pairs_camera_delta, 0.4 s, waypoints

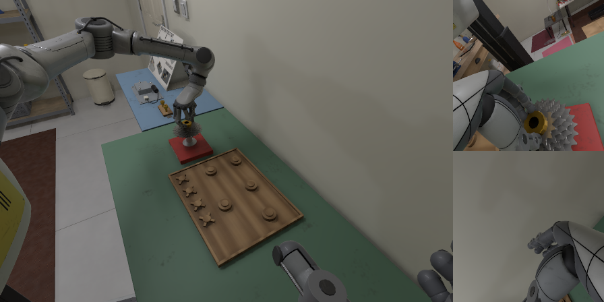R 97 66 145, -11 -61 78, 95 15 26, 104, tips 9 -10 133, 25 112 135, 7 113 135, -11 113 131. L -153 -113 946, 3 77 63, 62 -51 60, 30, tips 15 -26 134, 25 -74 136, 6 -70 134, -12 -47 60. Base. Camera 654, -3 -77 -64

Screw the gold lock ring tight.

R: position x=+0 y=+0 z=+0 rotation rx=+0.0 ry=+0.1 rz=-0.1 | L: position x=-3 y=-2 z=+2 rotation rx=+0.8 ry=-2.3 rz=-1.6 grip=+2 thumb thumb_x=+0 thumb_y=+1 thumb_z=+0 index index_x=+0 index_y=-1 index_z=+0 middle middle_x=+0 middle_y=-1 middle_z=+0 ring ring_x=+0 ring_y=+1 ring_z=+0 | base forward=+0 left=+0 turn_left=+0.0
